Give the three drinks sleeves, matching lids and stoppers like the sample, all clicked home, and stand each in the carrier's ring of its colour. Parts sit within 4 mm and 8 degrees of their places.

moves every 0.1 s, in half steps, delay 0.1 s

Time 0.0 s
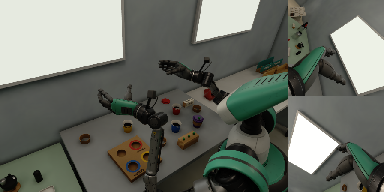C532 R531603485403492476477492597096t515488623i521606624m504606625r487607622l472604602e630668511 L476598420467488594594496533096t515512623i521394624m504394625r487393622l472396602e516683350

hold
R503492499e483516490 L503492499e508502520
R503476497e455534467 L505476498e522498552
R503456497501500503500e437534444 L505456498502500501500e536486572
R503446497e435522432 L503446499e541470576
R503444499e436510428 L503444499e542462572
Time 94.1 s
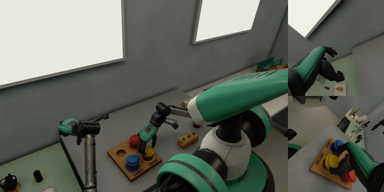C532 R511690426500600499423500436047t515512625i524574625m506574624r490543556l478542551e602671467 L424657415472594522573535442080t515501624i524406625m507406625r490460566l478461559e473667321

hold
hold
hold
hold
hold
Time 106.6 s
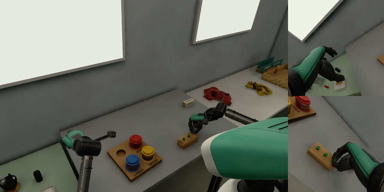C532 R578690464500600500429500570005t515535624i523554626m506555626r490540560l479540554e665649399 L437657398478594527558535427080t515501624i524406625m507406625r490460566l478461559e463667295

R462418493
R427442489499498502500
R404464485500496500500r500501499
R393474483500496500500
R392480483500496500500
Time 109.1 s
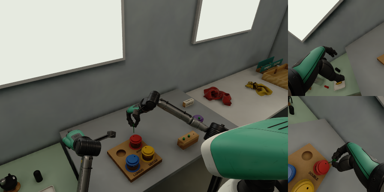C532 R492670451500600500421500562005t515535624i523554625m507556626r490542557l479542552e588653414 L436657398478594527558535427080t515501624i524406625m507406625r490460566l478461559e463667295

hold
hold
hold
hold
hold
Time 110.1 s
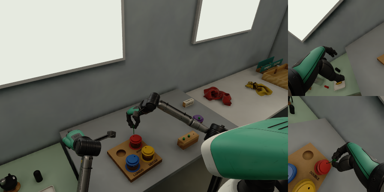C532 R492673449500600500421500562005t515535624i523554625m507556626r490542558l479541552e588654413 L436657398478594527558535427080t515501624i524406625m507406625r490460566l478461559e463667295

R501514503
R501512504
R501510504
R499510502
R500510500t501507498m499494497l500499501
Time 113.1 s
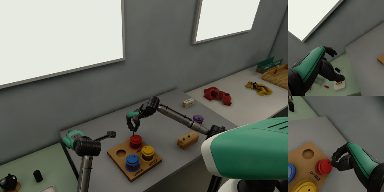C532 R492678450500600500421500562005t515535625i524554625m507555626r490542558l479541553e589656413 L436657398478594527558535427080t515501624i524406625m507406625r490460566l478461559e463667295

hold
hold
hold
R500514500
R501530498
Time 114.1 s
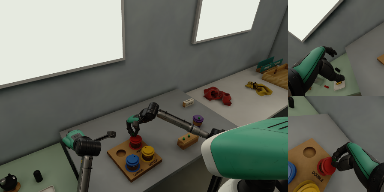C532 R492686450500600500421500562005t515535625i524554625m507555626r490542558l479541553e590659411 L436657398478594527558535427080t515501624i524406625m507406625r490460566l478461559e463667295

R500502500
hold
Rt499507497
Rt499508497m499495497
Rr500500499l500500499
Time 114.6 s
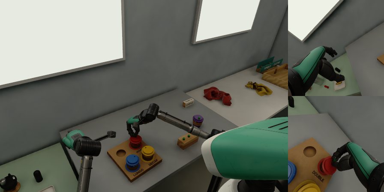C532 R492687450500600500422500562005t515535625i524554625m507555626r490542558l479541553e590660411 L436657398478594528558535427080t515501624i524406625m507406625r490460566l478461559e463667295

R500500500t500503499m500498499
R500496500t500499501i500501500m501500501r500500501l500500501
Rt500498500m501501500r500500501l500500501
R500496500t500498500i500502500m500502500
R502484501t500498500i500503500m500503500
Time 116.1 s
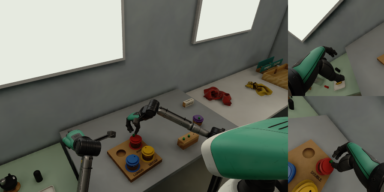C532 R492682450500600500421500562012t515533625i524561625m507560626r490540565l479539559e590658412 L436657398478594527558535427080t515501624i524406625m507406625r490460566l478461559e463667295

Rt500506500i500495500m500494500
R500502500t500506500i500495500m500494500
R500502500i500494500
R500504500t500506498i499498499m499497498r500500499
R500504500t500509497i499496498m499495497r500500497l500500498
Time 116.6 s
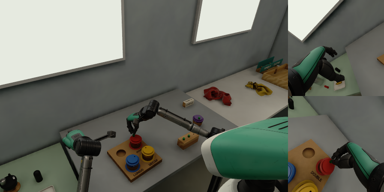C532 R492683451500600500422500562000t515541625i524553626m507552626r490540566l479539560e590658412 L436657398478594527558535427080t515501624i524406625m507406625r490460566l478461559e463667295

R500504500t500505498i499499499m499497498
R501506498t500505499i499498500m500497499r500500497l501500497
R498518499r500501498l501501498
R494532504499500497500r500501498
R494540504496500494500t500504498i500498499
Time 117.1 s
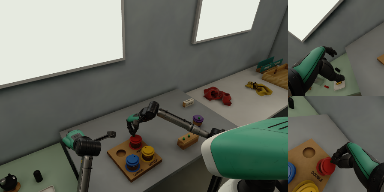C532 R492684451499600500421499562000t515543625i523552626m506551625r490540562l479539557e590659412 L436657398478594527558535427080t515501624i524406625m507406625r490460566l478461559e463667295

R497548503t501506498i500497499
R497558503496500494500t501511496i499496498m499495498l500500499
R498566506496502494500t501509498i499497499r500501499
R501568504t501509497m500496499r500501498l500500499
R506566502496500494500t502511497m500496499l500500498
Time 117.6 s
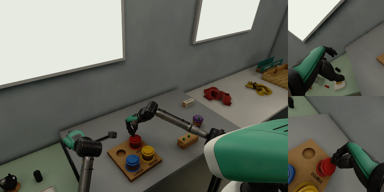C532 R491685451500600499422501562000t514542625i523550625m506550624r490541561l479540555e587658411 L437656397478593528558536427080t515501624i524406625m507406625r490460566l478461559e463667295

R493508508498500499500t502512496i499497499m500495499r500501498l500501498 L492506510
Rt502513495i499496498r500501498l500501498
Rt502513495m500494498r499501497l500501498
L500498500
hold
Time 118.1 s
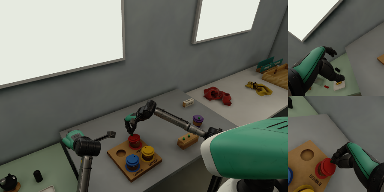C532 R489685453501600499422501562000t515544624i523551625m506551626r490543558l478541553e586657411 L436657398478594527559535427080t515501624i524406625m507406625r490460566l478461559e463667295

R503508499t501512496l500500499
R502506501m499494497
R499504502r500501499
hold
hold
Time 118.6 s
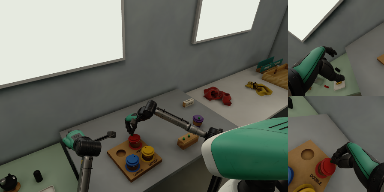C532 R490685452501600499422501562000t515544624i523551625m506551626r490543556l478541551e587657411 L437657398478594528558535427080t515501624i524406625m507406625r490460566l478461559e463667295

hold
hold
hold
hold
hold
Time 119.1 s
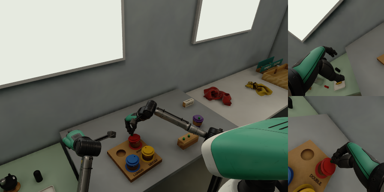C532 R490685452501600499422501562000t515544624i523551625m506551626r490543556l478541551e586657411 L437657398478594528558535427080t515501624i524406625m507406625r490460566l478461559e463667295

hold
hold
hold
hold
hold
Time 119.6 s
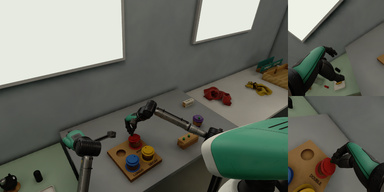C532 R490685452501600499422501562000t515544624i523551625m506551626r490543556l478541551e586657411 L437657398478594528558535427080t515501624i524406625m507406625r490460566l478461559e463667295

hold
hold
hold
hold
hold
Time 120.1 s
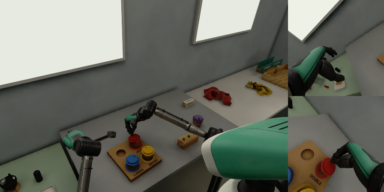C532 R490685452501600499422501562000t515544624i523551625m506551626r490543556l478541551e586657411 L437657398478594528558535427080t515501624i524406625m507406625r490460566l478461559e463667295

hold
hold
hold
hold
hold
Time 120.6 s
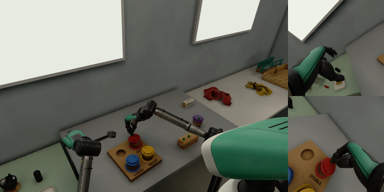C532 R490685452501600499422501562000t515544624i523551625m506551626r490543556l478541551e586657411 L437657398478594528558535427080t515501624i524406625m507406625r490460566l478461559e463667295

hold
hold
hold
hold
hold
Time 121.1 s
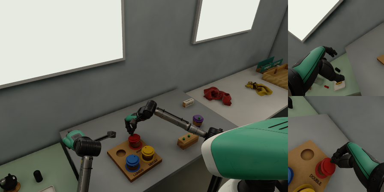C532 R490685452501600499422501562000t515544624i523551625m506551626r490543556l478541551e586657411 L437657398478594528558535427080t515501624i524406625m507406625r490460566l478461559e463667295

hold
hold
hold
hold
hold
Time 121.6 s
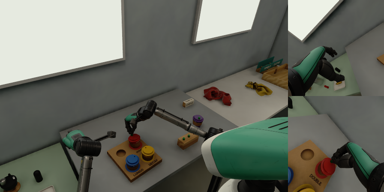C532 R490685452501600499422501562000t515544624i523551625m506551626r490543556l478541551e586657411 L437657398478594528558535427080t515501624i524406625m507406625r490460566l478461559e463667295

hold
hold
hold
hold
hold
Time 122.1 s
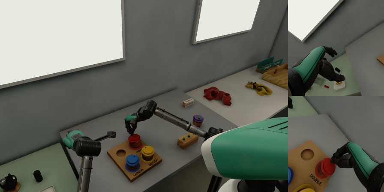C532 R490685452501600499422501562000t515544624i523551625m506551626r490543556l478541551e586657411 L437657398478594528558535427080t515501624i524406625m507406625r490460566l478461559e463667295

R501498498t501511496
R506490500502500501500t501501499i500503500m500503499r500499502l501500501
R527478501507500509500t500485500i502515501m500516500r500498506l501498505
R556470503515502518500t500475500i501520500m500520500l501497506
R585474505519504519500t499476500i500519500m500520500l501498506
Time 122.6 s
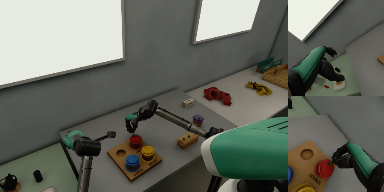C532 R492683452498600501422498562000t516542624i524556625m506555625r490542558l478541553e590658412 L436657398478594527559535427080t515501624i524406625m507406625r490460566l478461559e463667295

R602484505519504519500t500486500r500500502l500500504
R609492505512504513500r500500502
R608496507507504505500r500500502
R607498509504504499500r500500502e606494495
R607500510501504496500e603484492
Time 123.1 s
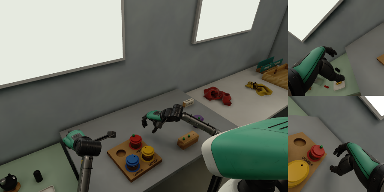C532 R516679454485598515426479564042t515519624i524575625m506575625r490541564l478539559e619666412 L437657398478594528558535427080t515501624i524406625m507406625r490460566l478461559e463667295

R607500510499504496500r500499501e600478487
R607502510499504496500r500499501e600472482
R607504510498504495500
R607504510494504492500
R606504512487504489500
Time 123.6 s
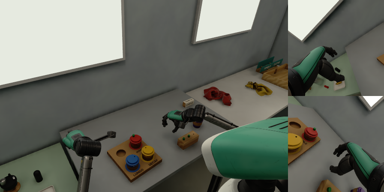C532 R544679456489598517427480566042t515518625i524575625m506575625r490540566l478539559e646660408 L437657398478594528558535427080t515501624i524406625m507406625r490460566l478461559e463667295

R602508513481504487500
R587512512478504486500
R569514510479504488500
R540510506487502493500
R514504503495500496500
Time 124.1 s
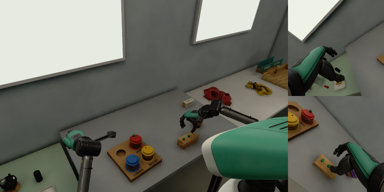C532 R568682458499600502429498570042t515518625i524575625m506575625r490540566l478539559e662647403 L437657398478594528558535427080t515501624i524406625m507406625r490460566l478461559e463667295

R502500501
hold
hold
hold
hold
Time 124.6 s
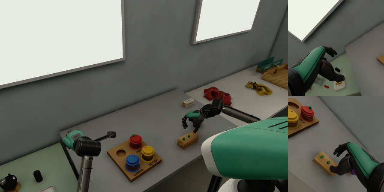C532 R570682458501600500429501570042t515518625i524575625m506575625r490540566l478539559e662646403 L436657398478594527558535427080t515501624i524406625m507406625r490460566l478461559e463667295

hold
R498504499t500501500i500499500
R498524499t500507500i500494500m500494500
R500546500t500511500i500489500m500489500
R501552498t500504500i500498500m500498500
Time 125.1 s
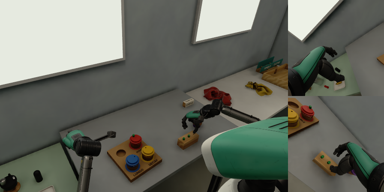C532 R570684458501600500429501570039t515520625i524573625m506574625r490540566l478539559e662647403 L436657398478594528558535427080t515501624i524406625m507406625r490460566l478461559e463667295

R501544498i500498500m500499500
R500532500t500503500i500497500m500497500
R500522500t500505499i499496499m500496499
R500512500t500502500i500498500m500499500
Rt500502500i500499500m500500501
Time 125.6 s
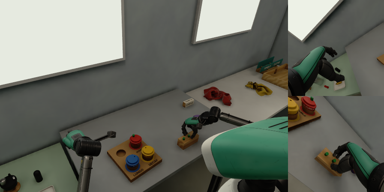C532 R570694458500600500429500570023t515528625i524565625m506566625r490540566l478539559e662649402 L437657398478594527558535427080t515501624i524406625m507406625r490460566l478461559e463667295

R500506500t500505499i500497500m500498500r500500499l501500499
Rt501509498i499496499m500496499r500500497l501500497
Ri499496499m500496499
Rm500497499r500500497
R503500499t500504499i500497499r500500497l501501498
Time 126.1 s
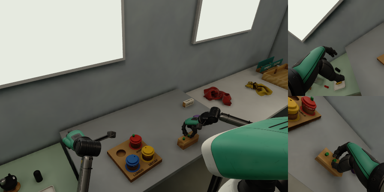C532 R570694458500600500429500570014t516534623i523563625m506563624r490540563l479539557e662650402 L436657398478594527559535427080t515501624i524406625m507406625r490460566l478461559e463667295

R502496501l501501498
Rt500504499i500498500m500499500r500500497l500500498
Rr500501497l500500498
Ri500499500m500499500l500500498
Rt500502500i500498500m500499500r500501498l500501498
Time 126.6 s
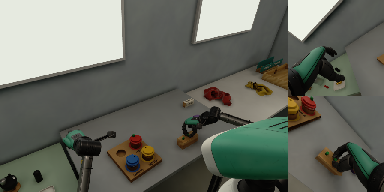C532 R570694458501600500429501570008t516537622i523559624m506561624r490540559l479540554e662649402 L437657398478594527558535427080t515501624i524406625m507406625r490460566l478461559e463667295

Rr500501498l500501498
Rm500498500
Rr500501499l500501499
Rt500501500m500499500
Rr500500501l500500501
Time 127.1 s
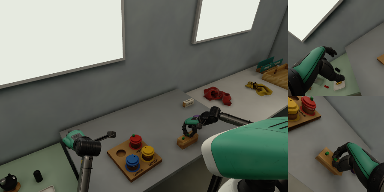C532 R570694458501600500429501570007t516538623i523558625m506560624r490542557l478541551e662649402 L437657398478594527558535427080t515501624i524406625m507406625r490460566l478461559e463667295

Rm500499500
R501498498t500502500i500499500
Rt500503499l501500501
Ri500498500m500498499
Rt500503499
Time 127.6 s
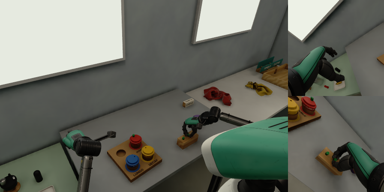C532 R570694458501600500429500570007t516538623i523558625m506560625r490542557l478541552e662649402 L437657398478594527558535427080t515501624i524406625m507406625r490460566l478461559e463667295

hold
Rt500503499
Rl500500499
hold
hold
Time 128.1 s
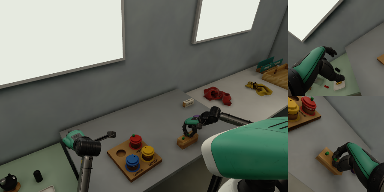C532 R570694458501600500429501570006t516538623i523557625m506560624r490542558l479541553e663649402 L437657398478594527558535427080t515501624i524406625m507406625r490460566l478461559e463667295

R500474500
R498446499
R493418495
R480408491r499501499
R450422478t500504499m500498499
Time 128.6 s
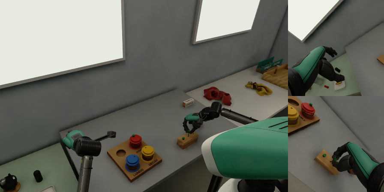C532 R570684458501600500429500570006t516538623i523557625m506560624r490542558l478541552e662647403 L437657398478594527558535427080t515501624i524406625m507406625r490460566l478461559e463667295

R422446464i500498499
R402468454m500497499
R398478453t500504499
R398486453
R398490453t500505499l500500499
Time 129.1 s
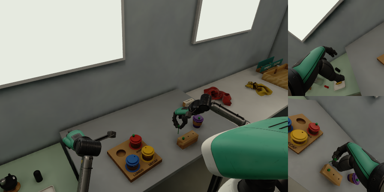C532 R550671449501600500429501570005t516538623i524557624m506560624r490543557l478541552e643656412 L436657398478594527559535427080t515501624i524406625m507406625r490460566l478461559e463667295

R398492453r500501499
R398494453
R398496453i499498500m500496499
R400500452e408498501
R413506458
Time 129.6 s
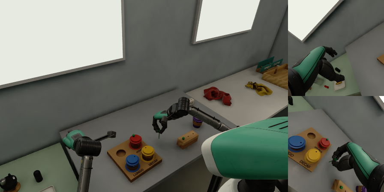C532 R523669437501600499429501570005t516539623i524557625m506560625r490543556l478541551e616659416 L437657398478594527558535427080t515501624i524406625m507406625r490460566l478461559e463667295

R431512467
R460510481t500506498i500497499
hold
hold
hold
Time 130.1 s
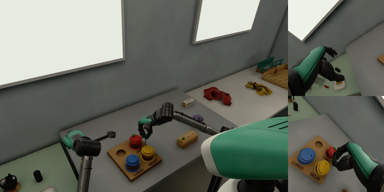C532 R508671430501600500429501570004t516539623i524556625m506560625r490543556l478541551e602659415 L436657398478594527558535427080t515501624i524406625m507406625r490460566l478461559e463667295

hold
hold
hold
hold
R503510492
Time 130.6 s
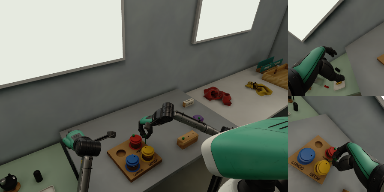C532 R508671431501600500429501570004t516539623i524556625m506560625r490543556l478541551e603659415 L436657398478594527558535427080t515501624i524406625m507406625r490460566l478461559e463667295

R503522486
R502522488
R501516496
R501514503
R501512504
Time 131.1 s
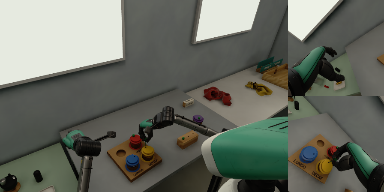C532 R509675429501600500429501570004t516539623i524556625m506560625r490543556l478541551e604661414 L436657398478594527558535427080t515501624i524406625m507406625r490460566l478461559e463667295

R501510504
R501510503
R502508501
hold
hold
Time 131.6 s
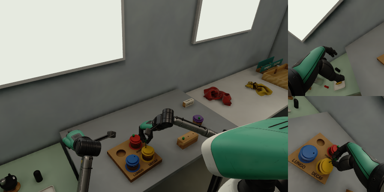C532 R509678429501600500429501570004t516539623i524556625m506560625r490543556l478541551e605662414 L436657398478594527558535427080t515501624i524406625m507406625r490460566l478461559e463667295

hold
hold
hold
hold
R501514498t501506498m500496499
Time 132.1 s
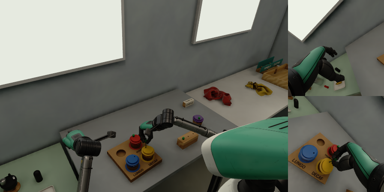C532 R509678429501600500429501570004t516539623i524556625m506560625r490543556l478541551e605662414 L436657398478594527558535427080t515501624i524406625m507406625r490460566l478461559e463667295

R501530498
R503538499
R503534499
R503526499
R502518501
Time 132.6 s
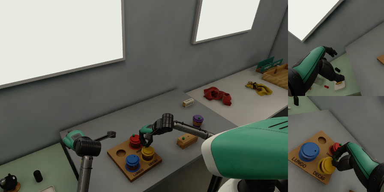C532 R509685429501600500429501570004t517539623i524556625m507559625r490543556l478541551e607665412 L436657398478594527558535427080t515501624i524406625m507406625r490460566l478461559e463667295

hold
hold
hold
hold
Rt500504499i499499500m500497499
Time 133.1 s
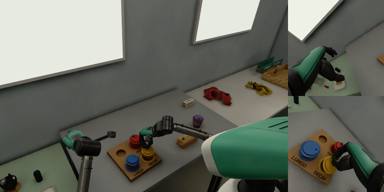C532 R509687429501600500429501570004t517539623i524556625m507559625r490543556l478541551e608666412 L436657398478594527558535427080t515501624i524406625m507406625r490460566l478461559e463667295

R500496500t500501500i500499500m500499500
Rt500499500i500501500m500501500
R500494500t500499500i500501500m500502500
R499480504t500498500i500503500m500502500
R498464506t500498500m500502500
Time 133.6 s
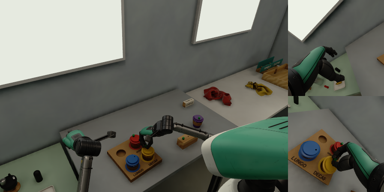C532 R509687429501600500429501570007t517537624i524558625m507561626r490543556l478541551e608666412 L436657398478594527558535427080t515501624i524406625m507406625r490460566l478461559e463667295

R498470506m500502500
Rt499497500i500502500m500501500r500500503l501498502
Rt499497500i500502500r500498506l501498505
Ri500502500m500499500r501496505
Rt499498500r500498505
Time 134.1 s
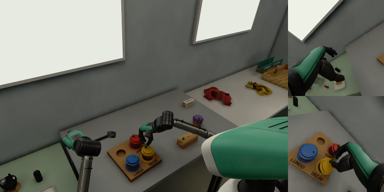C532 R509682430501600500429501570013t516534624i524561625m507563626r490543559l478540553e606664413 L436657398478594527558535427080t515501624i524406625m507406625r490460566l478461559e463667295

Rt499500501i500499500m500498500r500499505l500500505
Rt499503501i500495500m500494500
R500502500t500504500
R500504500t500506500i500495500m500494500
Rt500505500i500495500m500494500
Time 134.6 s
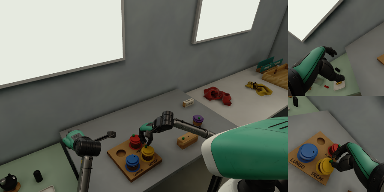C532 R509682430501600500429501570008t515535625i524558625m507558626r490540566l478539560e606664413 L436657398478594527558535427080t515501624i524406625m507406625r490460566l478461559e463667295

R501502498t500505500i500495500m500494500
R501504498t500505500i500495500
R500504500t500504499i499498500m499497499
R500504500t500508497i499496498m499496497r500500498l501500498
R500504500t501512496i498494498m499494497r500500497l501500497
